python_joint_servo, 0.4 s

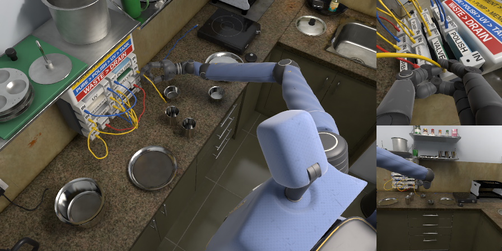R joints 63 45 -90 69 21 42 106, 1020 -209 257, 45 89 6, 37 -25 89, 0, tips 0 -5 168, 15 4 173, -15 -25 119. Torso joints 861. Base. Camera 9 381 1502, 41 -37 -83, -67 -74 0
arm.servo_j([1.106, 0.790, -1.575, 1.196, 0.359, 0.734, 1.843])
arm.gripper.move(0.000)
arm.move_thumb(0.000, -0.005, 0.168)
arm.move_index(0.015, 0.004, 0.173)
arm.move_middle(-0.015, -0.025, 0.119)
torso.move(0.861)
base.move(0.000, 0.000, 0.000)

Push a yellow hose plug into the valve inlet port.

arm.servo_j([1.106, 0.791, -1.574, 1.196, 0.359, 0.736, 1.845])
arm.move_thumb(0.000, -0.010, 0.166)
arm.move_index(0.015, 0.020, 0.177)
arm.move_middle(-0.015, -0.026, 0.119)
base.move(0.000, 0.000, -0.001)
